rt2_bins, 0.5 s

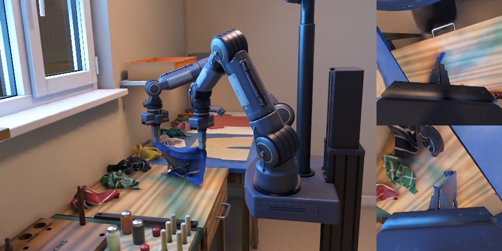R 574 -107 935, 0 0 -100, -64 -77 0, 2. L 356 -38 935, 0 0 -100, 37 93 1, 2. Base. Camera 41 1355 1353, 25 -94 -23, -97 -25 -4

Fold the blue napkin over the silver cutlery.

0 127 128 145 128 128 128 242 128 130 145 128 128 128 254 128 128 128
